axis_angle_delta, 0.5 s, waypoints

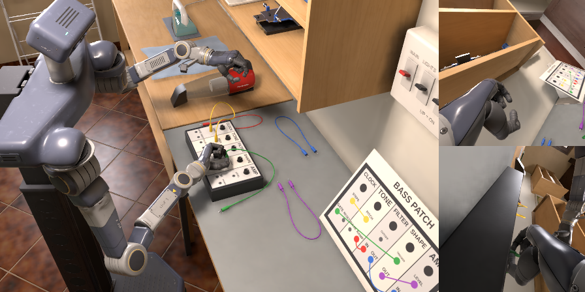R 464 158 939, 92 31 -24, -27 95 18, 0, tips 17 36 106, 19 56 108, 6 45 62, -10 43 56, -22 42 51. L 516 304 1166, 68 -30 -67, -61 28 -74, 8, tips 18 -30 107, 18 -64 108, 6 -43 74, -10 -41 66, -21 -39 60. Base. Camera 490 -1014 2053, -4 74 -67, 100 2 -3

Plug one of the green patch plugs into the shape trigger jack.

right position: 0.1 -0.2 -1.2; rotation: -0.82 0.28 -0.50 0.3; thumb: 0.4 2.2 -1.4; index: 0.5 -2.1 -1.6; middle: 0.0 0.0 0.0; ring: 0.0 0.0 0.0; little: 0.0 0.0 0.0
left position: 0.0 0.0 0.0; rotation: -0.37 0.93 -0.04 0.1; thumb: 0.0 0.0 0.0; index: 0.0 0.0 0.0; middle: 0.0 0.0 0.0; ring: 0.0 0.0 0.0; little: 0.0 0.0 0.0
base: 0.0 0.0 0.0
